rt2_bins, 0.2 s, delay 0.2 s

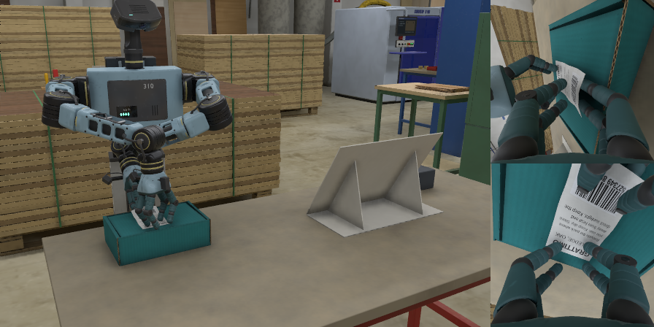R 574 -11 896, 9 4 -100, -57 82 -2, 29, tips 19 -22 131, 19 24 131, -19 23 131, -19 -23 131. L 476 -37 903, 81 14 -57, -56 -9 -82, 16, tips 18 17 131, 19 -15 131, -19 -15 131, -19 16 131. Base. Camera 1730 -150 1388, -91 30 -28, 32 95 0

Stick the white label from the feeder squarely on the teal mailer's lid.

0 128 128 128 128 128 128 177 128 127 129 128 128 128 128 128 128 128 128 128 125 128 128 128 128 128 219 128 128 128 128 128 128 128 128 128 128 128 128 128 128 128
